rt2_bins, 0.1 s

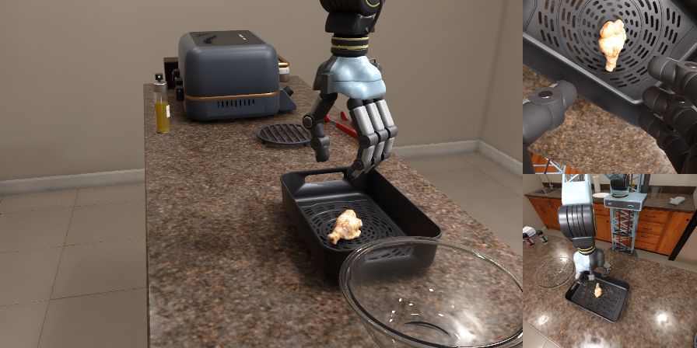R 886 181 1087, -1 -5 -100, 56 -83 4, 63, tips 0 -44 176, 30 42 178, 0 42 178, -30 42 178. Camera 573 -583 1418, 19 89 -41, 98 -21 0

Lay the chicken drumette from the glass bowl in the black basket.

1 128 128 128 128 128 128 149 128 128 128 128 128 128 128 128 128 128 128 128
